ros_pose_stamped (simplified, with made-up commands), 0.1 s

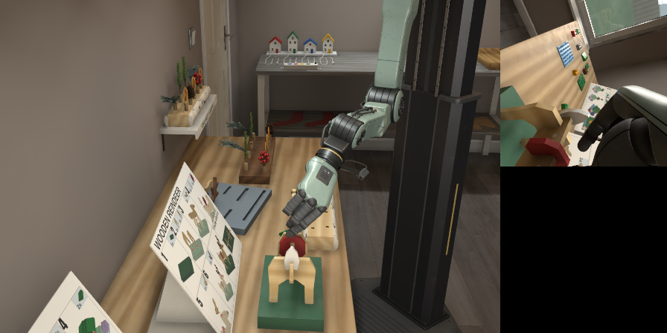R 651 252 206, 49 -33 -80, 63 78 6, 11, tips 19 35 148, 21 77 150, 8 53 88, -13 49 80. Base. Camera 1293 1110 834, -48 -78 -41, -85 53 -2
pose: {position: {x: 0.6512, y: 0.2524, z: 0.2063}, orientation: {x: 0.325, y: 0.892, z: -0.076, w: 0.305}}
gripper: {position: 0.0105}
thumb: {thumb_x: 0.0194, thumb_y: 0.0354, thumb_z: 0.1485}
index: {index_x: 0.0206, index_y: 0.0775, index_z: 0.1503}
middle: {middle_x: 0.0081, middle_y: 0.0527, middle_z: 0.0879}
ring: {ring_x: -0.0133, ring_y: 0.0485, ring_z: 0.0796}
base: {forward: 0.0000, left: 0.0000, turn_left: 0.000}

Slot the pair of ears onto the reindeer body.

pose: {position: {x: 0.6416, y: 0.2485, z: 0.2477}, orientation: {x: 0.367, y: 0.876, z: -0.090, w: 0.301}}
gripper: {position: 0.0115}
thumb: {thumb_x: 0.0189, thumb_y: 0.0353, thumb_z: 0.1485}
index: {index_x: 0.0205, index_y: 0.0780, index_z: 0.1503}
middle: {middle_x: 0.0080, middle_y: 0.0525, middle_z: 0.0894}
ring: {ring_x: -0.0133, ring_y: 0.0481, ring_z: 0.0794}
base: {forward: 0.0001, left: 0.0000, turn_left: 0.000}
